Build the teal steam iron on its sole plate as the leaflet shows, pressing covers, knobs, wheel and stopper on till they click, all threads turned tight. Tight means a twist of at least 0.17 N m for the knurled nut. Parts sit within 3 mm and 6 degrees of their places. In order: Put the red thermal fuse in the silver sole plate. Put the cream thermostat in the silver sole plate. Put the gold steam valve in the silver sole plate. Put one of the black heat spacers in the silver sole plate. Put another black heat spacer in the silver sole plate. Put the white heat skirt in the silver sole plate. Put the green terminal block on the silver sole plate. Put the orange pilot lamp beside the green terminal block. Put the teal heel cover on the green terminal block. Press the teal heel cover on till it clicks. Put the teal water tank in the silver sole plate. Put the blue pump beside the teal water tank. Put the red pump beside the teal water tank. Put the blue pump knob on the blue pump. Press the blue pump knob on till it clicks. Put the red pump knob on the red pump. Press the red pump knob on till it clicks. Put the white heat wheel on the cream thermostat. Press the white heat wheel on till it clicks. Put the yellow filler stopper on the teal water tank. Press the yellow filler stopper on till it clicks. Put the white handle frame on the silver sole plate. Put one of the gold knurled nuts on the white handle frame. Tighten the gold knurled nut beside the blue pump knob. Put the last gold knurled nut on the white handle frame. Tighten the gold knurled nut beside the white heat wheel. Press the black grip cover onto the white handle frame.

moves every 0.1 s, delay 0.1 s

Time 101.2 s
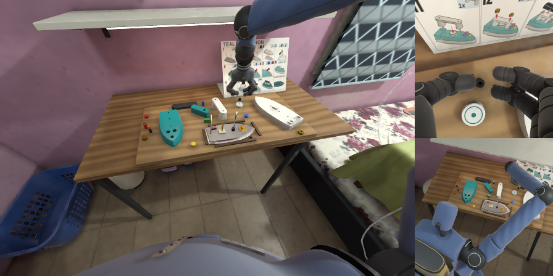C548 R548608430516594530599485494021t500478659i515521660m485521660e612482341 E503548

R498516499
R499512499
R499506499
hold
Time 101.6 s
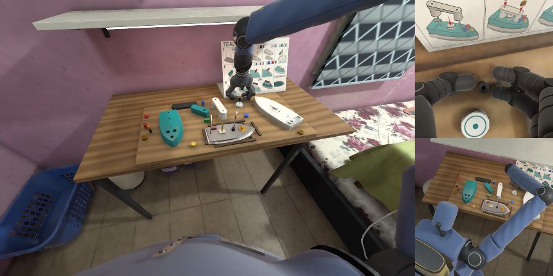C548 R548613430516594531599485494021t500478659i515521660m485521660e612485343 E503548

Rt500504500i500496500m500496500
Rt500505500i500495500m500495500
Ri500495500
Rt500503500i500495500m500496501
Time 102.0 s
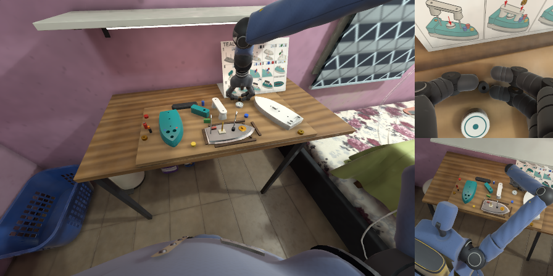C548 R548613430516594530599485494014t500482658i515518660m485518659e612485343 E503548

Rt500503500i500495500m500496501
Rt500503500i500495500m500496501
R499500499t500499500i500495500m500500501
Ri500495500m500501500
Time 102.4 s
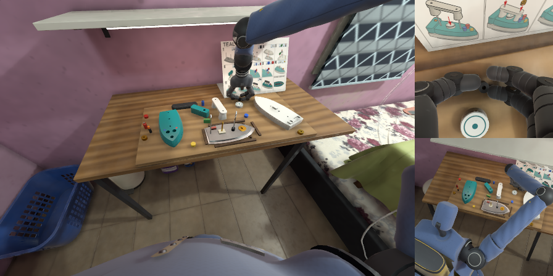C548 R548613430516594530599485494007t500484659i515511660m485516660e612485343 E503548

Rt500500499i500500499m500499500
Rt500503499i500500499m500498500
Rt500505498i500499498m500496499
Rt500505498m500496499
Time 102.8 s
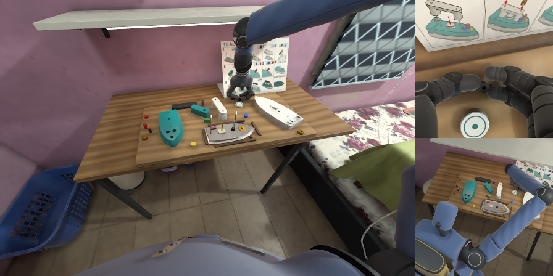C548 R548613430516594530599485494006t500485658i515510659m485516659e612485343 E503548

Ri500498499m500495499
R499498499
R499495499
R499489499
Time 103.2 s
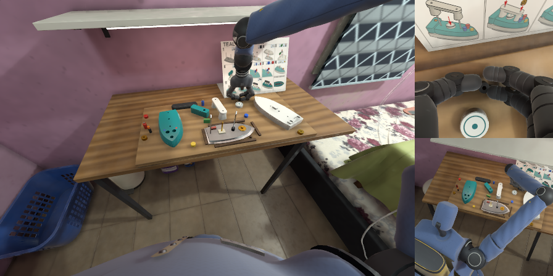C548 R548613430516594530599485494004t500485658i515508658m485515660e612485343 E503548

R499485499t500502499i500501501m500497499
R499488499t500501499
hold
hold
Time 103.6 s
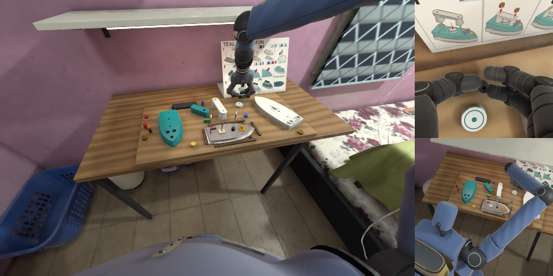C548 R548609430516594531599485494005t500485659i515508659m485515660e612483342 E503548

R499499499t500502499
R499496498e498498500
R496486493500502500500
R490476485500504500500
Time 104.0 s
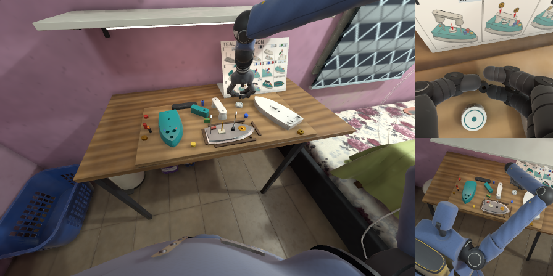C548 R548607429516594530599485493005t500485659i515509659m485515660e611481340 E503548

R481473470499508500500
R473475457499512501500
R468478449498514501500t500503499e483482495
R467479447498515501500i500499500m500496499e479481496
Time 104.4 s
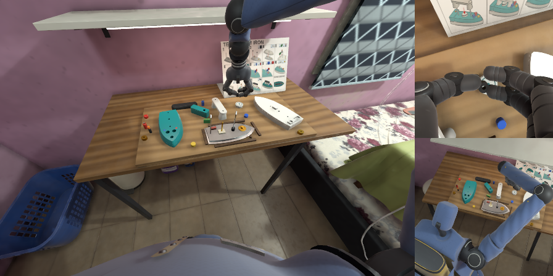C548 R538597413519594527597487478005t500485659i515509659m485515660e607473337 E503548

R467480446498515500500t500504498m500496498e477482497
R467481445498515500500i500498499m500495498e476484497
R468482446498515500500e474484497
R467481447498515500500e466471488
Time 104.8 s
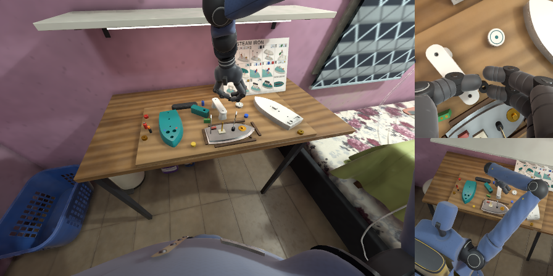C548 R525589391524595522590487458004t500485659i515507658m485515660e597465335 E503548

R467481447498515500500t500505498i500499500m500494498e462468485
R467480446498515499500e465474486
R468482448498515499500e462470480
R471486453499514499500e457462469
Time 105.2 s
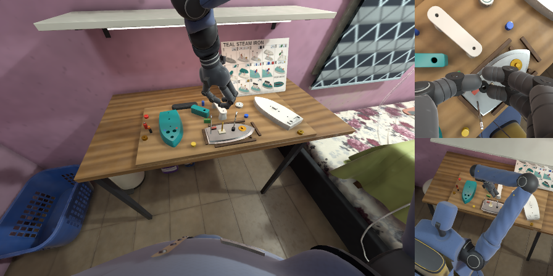C548 R512581369528595516579486440003t500486659i515506658m485515660e581451327 E503548

R478493464499510500500e467473476
R486500477499506500500e483491493
R494503490498503500500e495501503
R497502497t500504498
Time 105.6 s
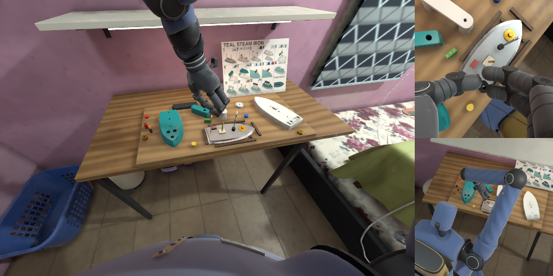C548 R506580359531594513572486432003t500486659i515506658m485515660e572443321 E503548

Rt500502498i500501500m500496498
Rt500502499i500502501
hold
hold
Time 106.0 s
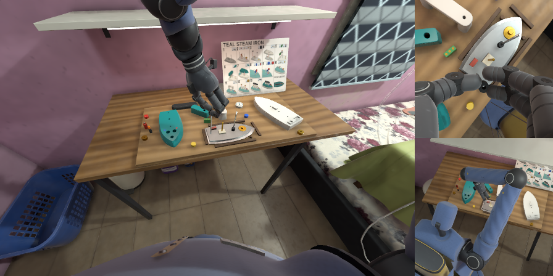C548 R505581359531594512572485432004t500485659i515508659m485515660e571444321 E503548

R501503500
R502507500501500501500
R501509500
R500508500
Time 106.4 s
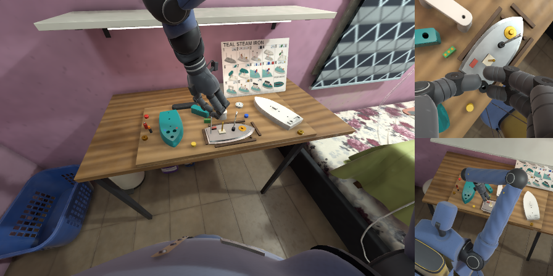C548 R506583359530595512572486432004t500485659i515508659m485515660e572445323 E503548

hold
hold
hold
hold
R499511499
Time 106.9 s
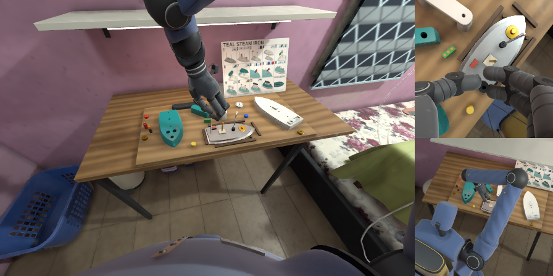C548 R506585359530595512572486432004t500485659i515508659m485515660e572446324 E503548

R499523499
R499533500e492518520
R499536499e490519521
R499533499e492519520
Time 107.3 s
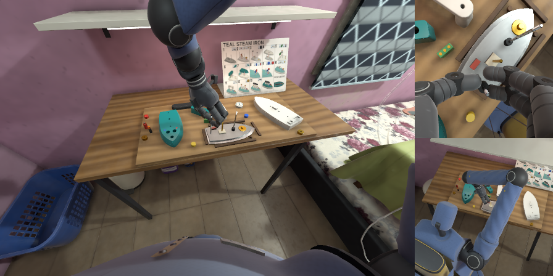C548 R506597359530595512572486432004t500485660i515508659m485515660e569452331 E503548

R499527499t500503498e495518517
R499520499i500499500e496514513
R499514499i500499500m500497499
R499506499i500500499
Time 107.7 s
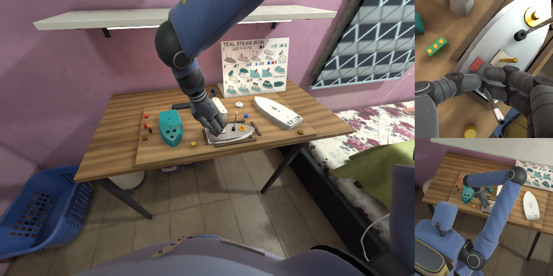C548 R506607359530595512572486432004t500485659i515507659m485515660e566458337 E503548

Ri500501500
hold
hold
Rt500501499m500498499
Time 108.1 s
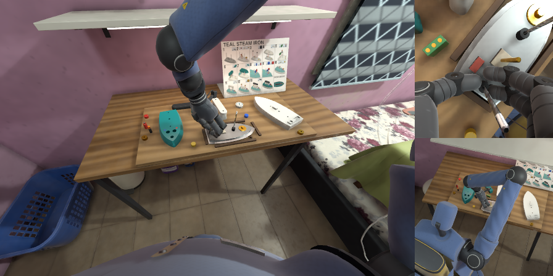C548 R506607359530595513572486432004t500485659i515508659m485515660e566458337 E503548

Rt500501500i500499500m500499500
Rt500498500i500501500m500501500
Rt500497500i500503500m500503500
Rt500496500i500505500m500504500
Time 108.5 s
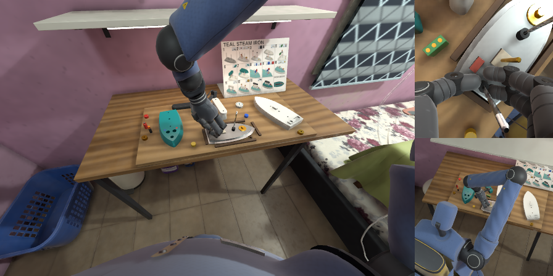C548 R506607359530595513572486432006t500484660i515508659m485516660e566458337 E503548

Rt500494499i500510500m500506499
Rt500496500i500509501m500504500
Rt500498499m500501500
hold
